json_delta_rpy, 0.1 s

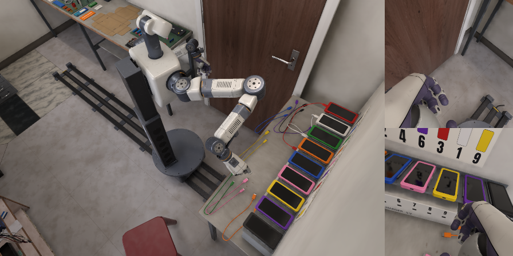R 103 -652 977, 36 3 -93, 9 -100 0, 24, tips 16 20 107, 16 74 108, 6 44 74, -10 40 66, -22 39 60. L 365 63 867, -51 -44 -74, -86 21 46, 14, tips 17 -26 106, 17 -67 108, 7 -43 74, -10 -40 66, -21 -39 60. Base. Camera -281 -982 2104, 23 50 -84, 82 -56 -10

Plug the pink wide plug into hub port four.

{"right": {"position": {"x": -0.2, "y": -0.6, "z": -23.5}, "grip": 0.21, "index": {"index_x": -0.1, "index_y": -1.0, "index_z": -0.5}}}
